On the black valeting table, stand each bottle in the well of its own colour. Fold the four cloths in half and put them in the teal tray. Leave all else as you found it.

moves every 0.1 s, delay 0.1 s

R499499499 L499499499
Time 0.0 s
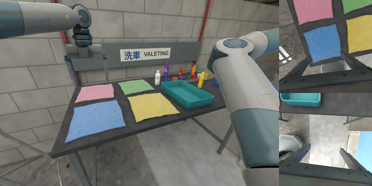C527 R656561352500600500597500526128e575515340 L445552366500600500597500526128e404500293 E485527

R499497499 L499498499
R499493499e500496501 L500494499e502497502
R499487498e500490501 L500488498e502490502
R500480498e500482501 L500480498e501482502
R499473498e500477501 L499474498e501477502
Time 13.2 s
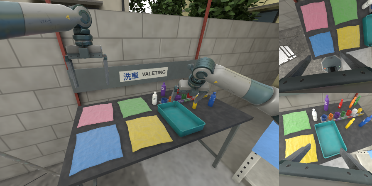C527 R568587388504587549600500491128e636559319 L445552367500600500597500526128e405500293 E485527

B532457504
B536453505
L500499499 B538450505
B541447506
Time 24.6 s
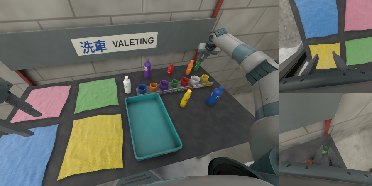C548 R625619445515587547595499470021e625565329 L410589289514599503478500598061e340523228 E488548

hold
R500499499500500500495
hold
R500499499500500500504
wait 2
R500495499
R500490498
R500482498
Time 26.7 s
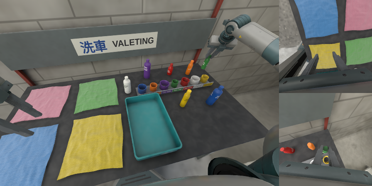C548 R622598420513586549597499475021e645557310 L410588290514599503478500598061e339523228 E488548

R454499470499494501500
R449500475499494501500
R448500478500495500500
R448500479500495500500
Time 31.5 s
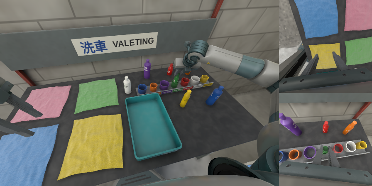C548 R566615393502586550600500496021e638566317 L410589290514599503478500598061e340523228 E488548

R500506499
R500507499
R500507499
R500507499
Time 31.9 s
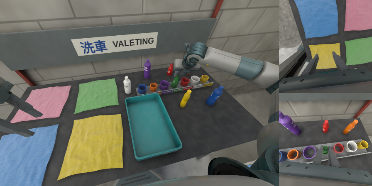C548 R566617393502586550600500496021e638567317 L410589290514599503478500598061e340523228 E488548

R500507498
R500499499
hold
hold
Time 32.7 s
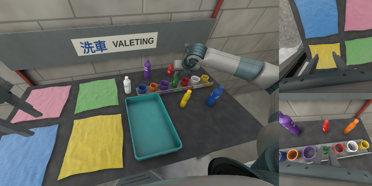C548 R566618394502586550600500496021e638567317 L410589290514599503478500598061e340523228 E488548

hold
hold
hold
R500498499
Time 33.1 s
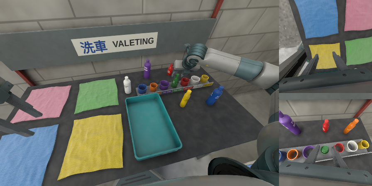C548 R566618393502586550600500496052e638567317 L410589290514599503478500598061e340523228 E488548

R500495499
R500490498
R500483498
R500477499
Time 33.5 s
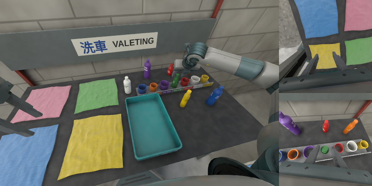C548 R566616393502586550600500496052e638567317 L410589290514599503478500598061e340523228 E488548

R500472505
R499471514
R498478529
R497488542499499500500
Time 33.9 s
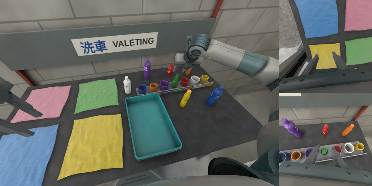C548 R566608396502586550600500496052e637564319 L410589290514599503478500598061e340523228 E488548

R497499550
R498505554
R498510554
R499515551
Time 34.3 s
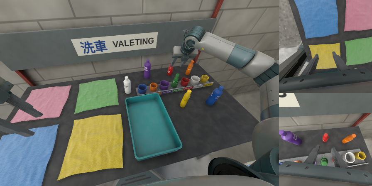C548 R565608412502587549600500497052e630563325 L410589290514599503478500598061e340523228 E488548

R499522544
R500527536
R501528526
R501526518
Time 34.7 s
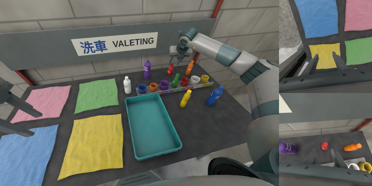C548 R564615426502587549600500497052e622566331 L410589289514599503478500598061e340523228 E488548

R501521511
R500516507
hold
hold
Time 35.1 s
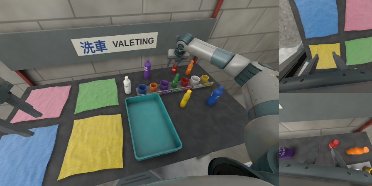C548 R564622430502587549600500497052e619569333 L410589289514599503478500598061e340523228 E488548

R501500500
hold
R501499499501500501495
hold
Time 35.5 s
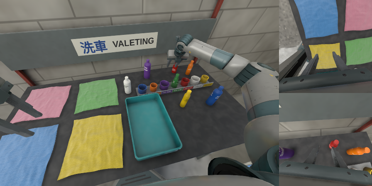C548 R565622431502587549600500497051e619570333 L410589289514599503478500598061e340523228 E488548

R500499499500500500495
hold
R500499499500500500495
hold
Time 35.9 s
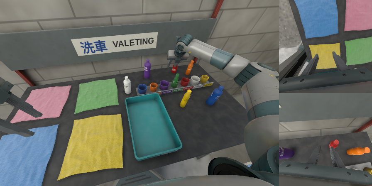C548 R565622431502587549600500497036e619570333 L410589289514599503478500598061e340523228 E488548

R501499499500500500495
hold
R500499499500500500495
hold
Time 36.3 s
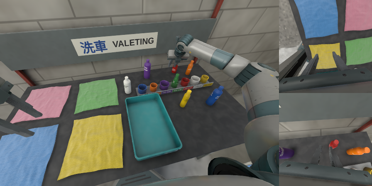C548 R565622431502587549600500497026e619570332 L410589289514599503478500598061e340523228 E488548

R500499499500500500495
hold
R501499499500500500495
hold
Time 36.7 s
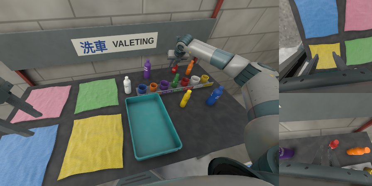C548 R565622431502587549600500497021e619570332 L410589289514599503478500598061e340523228 E488548

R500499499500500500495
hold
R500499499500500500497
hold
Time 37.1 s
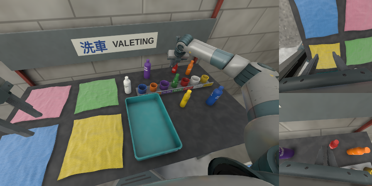C548 R565622431502587549600500497011e619570333 L410589289514599503478500598061e340523228 E488548

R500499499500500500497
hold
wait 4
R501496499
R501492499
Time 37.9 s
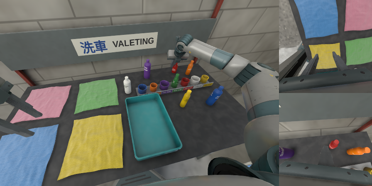C548 R565622431502587549600500497000e619570333 L410589289514599503478500598061e340523228 E488548

R501487498
R501482497501500500508
R503478497501501500500
R507476499500501500530
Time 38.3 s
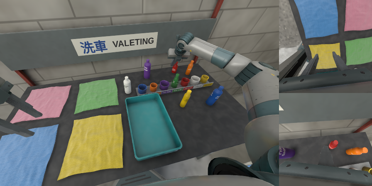C548 R565619430502587549600500497006e619569333 L410589289514599503478500598061e340523228 E488548

R514480502500502500500
R519486505500503500520
R522492507501504500500
R522495507501504500509
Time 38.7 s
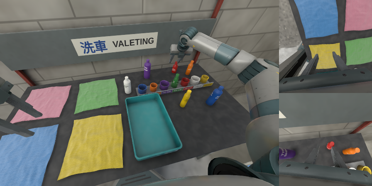C548 R568613431503587550600500495055e620566332 L410589289514599503478500598061e340523228 E488548

R518497506
R513497504500502500500
R508498502
hold
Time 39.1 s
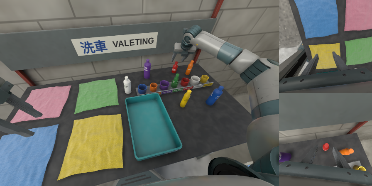C548 R574612433504587550600500491064e621565331 L410589289514599503478500598061e340523228 E488548

hold
hold
R501501500501500500497
R501503502
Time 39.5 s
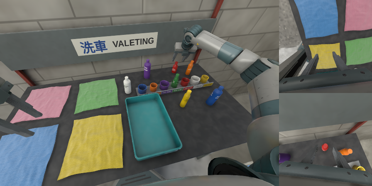C548 R575612434505587550600500491064e622565331 L410589289514599503478500598061e340523228 E488548

R501508504500500500496
R501511506
R502514507500500500495
R502516508
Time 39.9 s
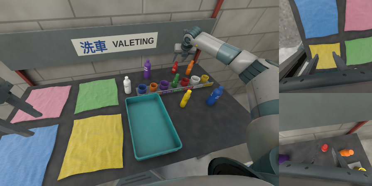C548 R575615435505587550600500491052e621566332 L410589289514599503478500598061e340523228 E488548

R502516508501500500495
R501515507
R501512506500500500497
R501509504
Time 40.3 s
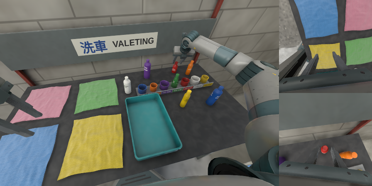C548 R576620438505586550600500491044e619568333 L410589289514599503478500598061e340523228 E488548

hold
hold
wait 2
R500499498
R499499497
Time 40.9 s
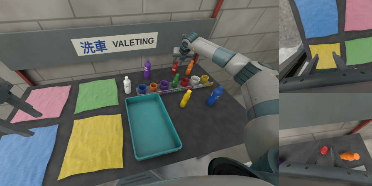C548 R576622439505586550600500491044e618569333 L410589289514599503478500598061e340523228 E488548

R499499496
R499499495
R499499496
hold
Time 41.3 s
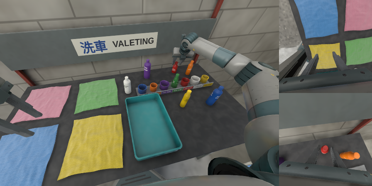C548 R576622438505586550600500491044e619569333 L410589289514599503478500598061e340523228 E488548

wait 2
R500499499500500500495
hold
R500499499500500500495
R500499499500500500495
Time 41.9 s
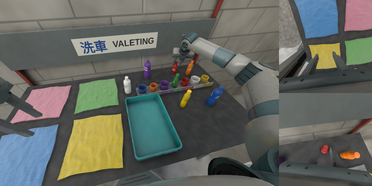C548 R576622438505587550600500491039e619569333 L410589289514599503478500598061e340523228 E488548

hold
R501499499500500500495
hold
R501499499501500500495
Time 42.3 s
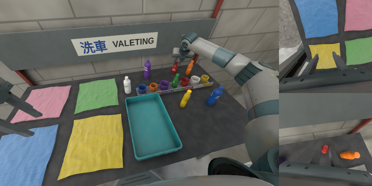C548 R576622438505587550600500491029e619569333 L410589289514599503478500598061e340523228 E488548

hold
R500499499500500500495
hold
R500499499500500500495
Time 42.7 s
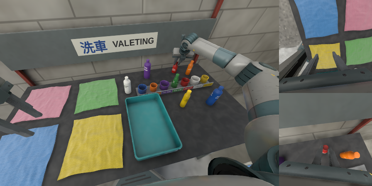C548 R576622438505586550600500491021e619569332 L410589289514599503478500598061e340523228 E488548

hold
R500499499500500501495
hold
R500499499500500501504
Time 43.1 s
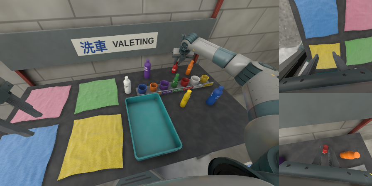C548 R576622438505586550600500491021e619569332 L410589289514599503478500598061e340523228 E488548

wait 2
R500499499500500500500
hold
R500497499
R500493499
R500486498
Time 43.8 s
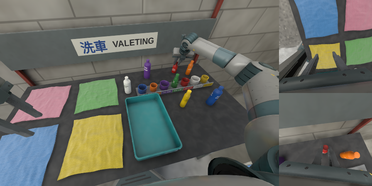C548 R576622438504586550600500491021e619569332 L410589289514599503478500598061e340523228 E488548

R500479497
R500472496
R501465496
R502461490
